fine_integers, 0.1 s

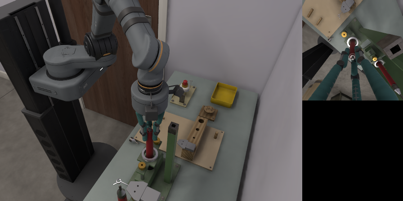R 489 -158 236, -1 -1 -100, 100 -9 -1, 21. Base. Camera 654 -574 805, -26 68 -68, 93 36 0
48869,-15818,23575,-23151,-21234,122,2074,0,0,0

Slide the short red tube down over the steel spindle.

48869,-15819,23575,-23156,-21238,107,3094,0,-9,0
